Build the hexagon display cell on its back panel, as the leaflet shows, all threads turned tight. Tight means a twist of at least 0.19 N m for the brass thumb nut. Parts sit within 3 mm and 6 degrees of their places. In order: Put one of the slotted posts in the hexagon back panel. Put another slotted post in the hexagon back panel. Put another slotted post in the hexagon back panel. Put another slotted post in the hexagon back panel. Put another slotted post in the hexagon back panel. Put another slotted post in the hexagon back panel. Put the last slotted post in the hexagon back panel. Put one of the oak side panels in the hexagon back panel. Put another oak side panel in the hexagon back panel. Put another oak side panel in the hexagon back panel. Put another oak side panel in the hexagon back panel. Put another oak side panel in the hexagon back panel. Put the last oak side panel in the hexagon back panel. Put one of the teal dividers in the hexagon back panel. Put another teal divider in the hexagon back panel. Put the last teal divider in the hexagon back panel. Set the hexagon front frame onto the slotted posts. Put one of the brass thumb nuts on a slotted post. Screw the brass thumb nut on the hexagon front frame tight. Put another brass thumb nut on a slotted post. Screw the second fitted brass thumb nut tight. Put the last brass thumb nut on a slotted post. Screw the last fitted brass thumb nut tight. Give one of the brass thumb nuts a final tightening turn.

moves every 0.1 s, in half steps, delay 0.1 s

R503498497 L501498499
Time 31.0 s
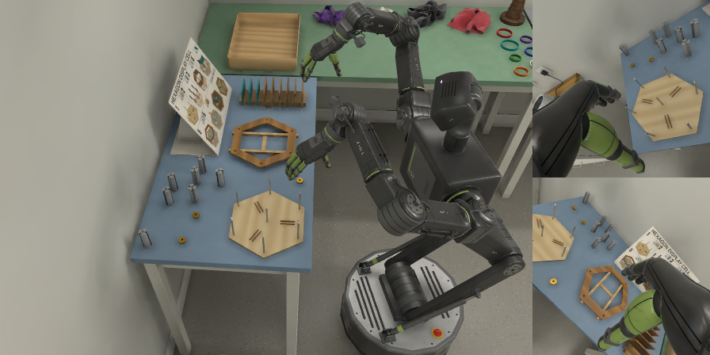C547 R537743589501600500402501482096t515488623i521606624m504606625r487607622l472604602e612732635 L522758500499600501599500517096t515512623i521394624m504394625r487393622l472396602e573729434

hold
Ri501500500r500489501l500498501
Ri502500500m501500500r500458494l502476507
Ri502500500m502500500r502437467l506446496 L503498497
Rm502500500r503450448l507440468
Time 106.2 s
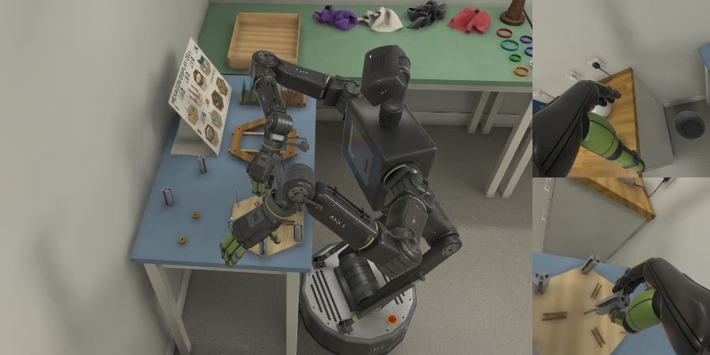C547 R490791506501600501443501418021t515528625i524563626m506563626r490543556l478542551e489741602 L484725410500600500596500527096t515512623i521394624m504394625r487393622l472396602e565725405

R501500504
R501504504
R501508501497498500500
R501510501
R501510504
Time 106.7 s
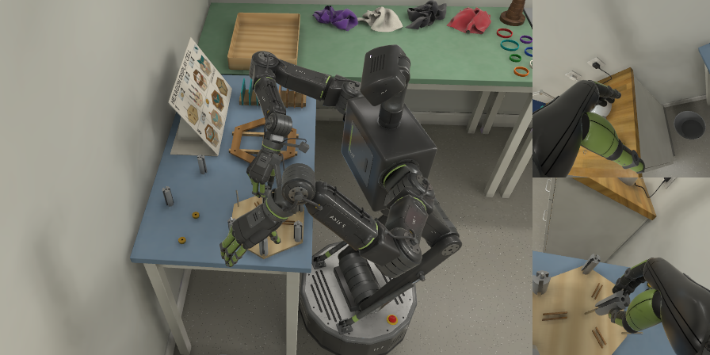C547 R490793506501600500444500417021t515528625i524563626m506563626r490543556l478542551e489742603 L484725410500600500596500527096t515512623i521394624m504394625r487393622l472396602e565725405

R501508504500498500500
R501508501
R501510501497498500500
R501508501t502516496i498492497m500493498
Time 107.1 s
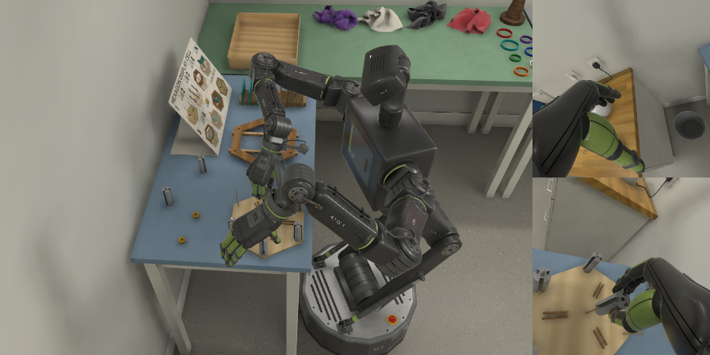C547 R490795506501600500445500416021t515528625i524563626m506563626r490543556l478542551e489743603 L484725410500600500596500527096t515512623i521394624m504394625r487393622l472396602e565725405

R500506503
R503506503
R503508503
R501508501
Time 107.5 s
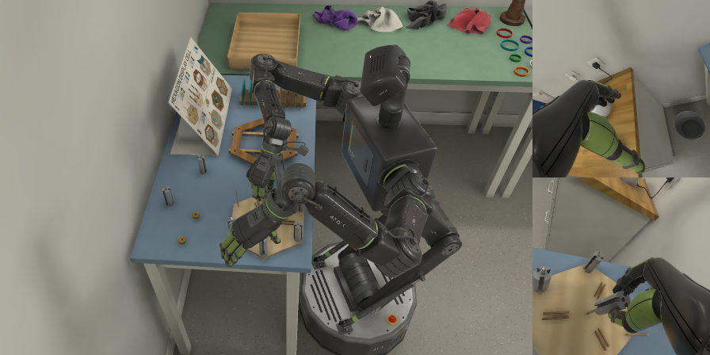C547 R490797506501600499445500416021t515528625i523564625m506563626r490543556l478542551e489745604 L484725410500600500596500527096t515512623i521394624m504394625r487393622l472396602e565725405

R501508501
R503510503
R503498503
R500496503
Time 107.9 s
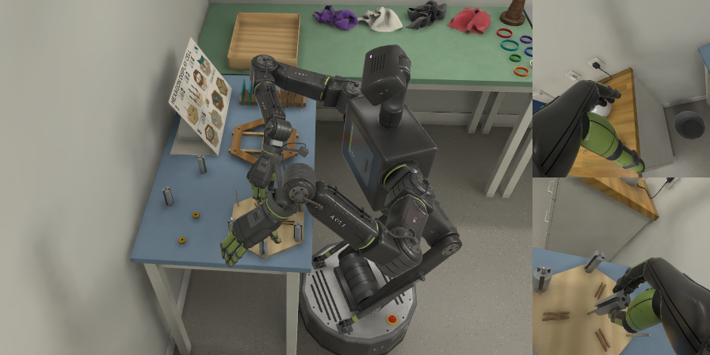C547 R490798506501600498445499416021t515528625i523564625m506563626r490543556l478542551e489746604 L485725410500600500596500527096t515512623i521394624m504394625r487393622l472396602e565725405

hold
hold
hold
hold
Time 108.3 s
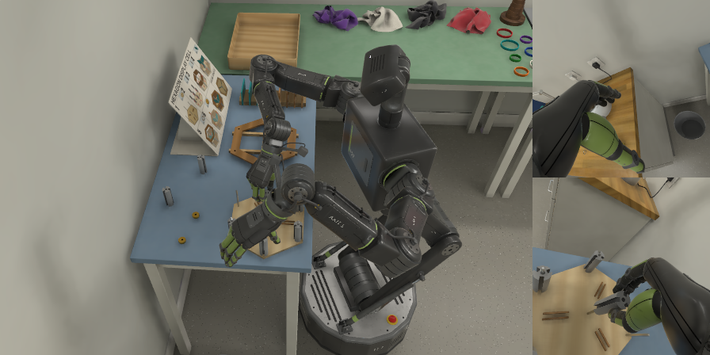C547 R490797506501600499445500416021t515528625i523564625m506563626r490543556l478542551e489746604 L484726410500600500596500527096t515512623i521394624m504394625r487393622l472396602e564725405

R503486503
R503474503
R503470503501498504500
R504474501503496506500
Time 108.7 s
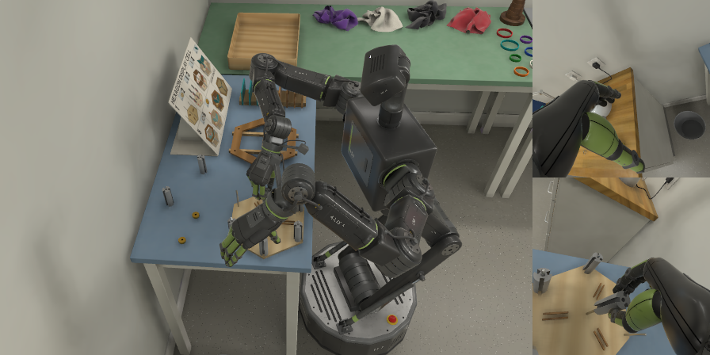C547 R490794506501600499445500416021t515528625i523564625m506563626r490543556l478542551e489745604 L484725410500600500596500527096t515512623i521394624m504394625r487393622l472396602e565725405

R504480501503496506500
R503486503503496503500
R503492503501498501500
R501496501
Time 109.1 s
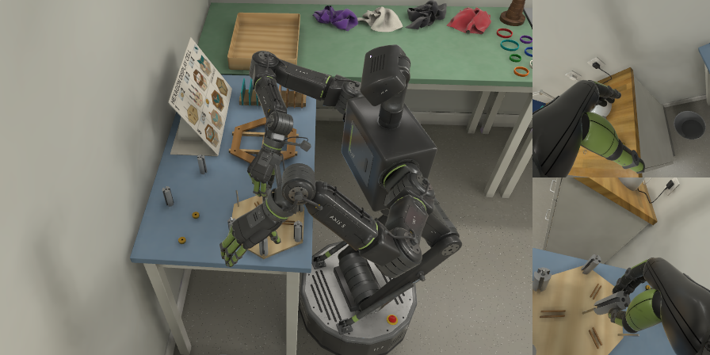C547 R490791506497600501448500415021t515528625i523564625m506563626r490543556l478542551e489742603 L484725410500600500596500527096t515512623i521394624m504394625r487393622l472396602e565725405

hold
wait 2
R501502501
R501506501t500516496
R501510501
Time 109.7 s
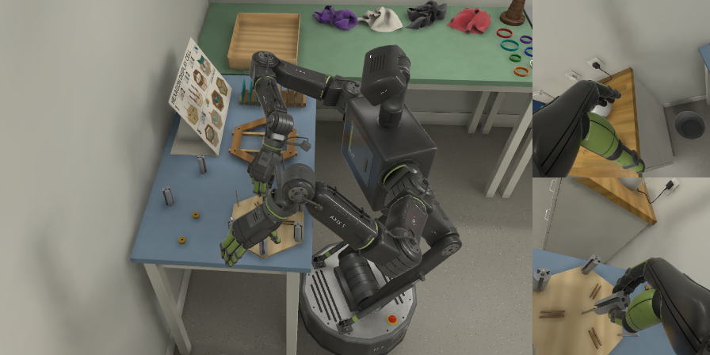C547 R490791506497600501448499415021t515528625i523564625m506563626r490543556l478542551e489742603 L484725410500600500596500527096t515512623i521394624m504394625r487393622l472396602e565725405

R503510503
R501510504
R500510503
R501510501
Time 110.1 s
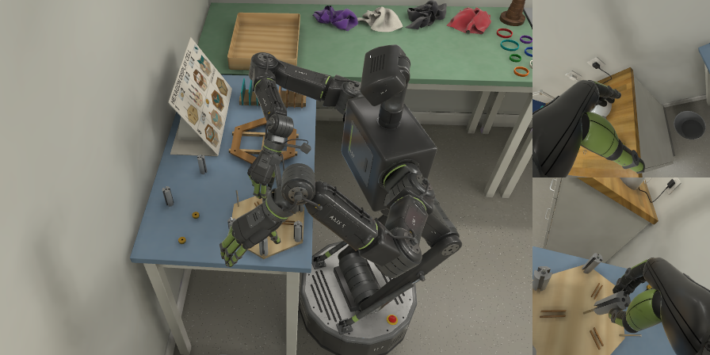C547 R490794506497600501448499415021t514528625i523564625m506563626r490543556l478542551e489744603 L484725410500600500596500527096t515512623i521394624m504394625r487393622l472396602e565725405

R501508501
R500506503
R500506503
R501508501
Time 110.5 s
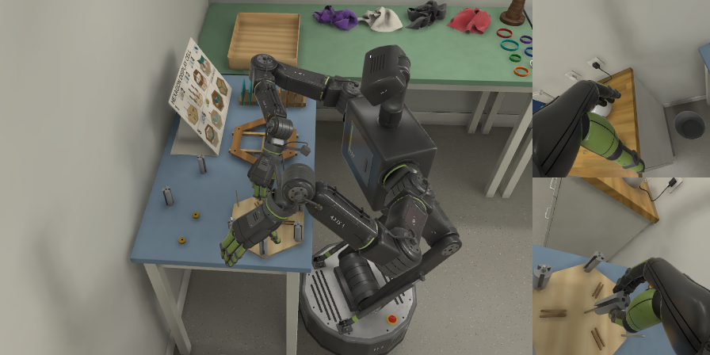C547 R490796506497600501448499415021t514528625i523564625m506563626r490543556l478542551e488745603 L484725410500600500596500527096t515512623i521394624m504394625r487393622l472396602e565725405

R503508503
R503508503
R500508503
R501508501
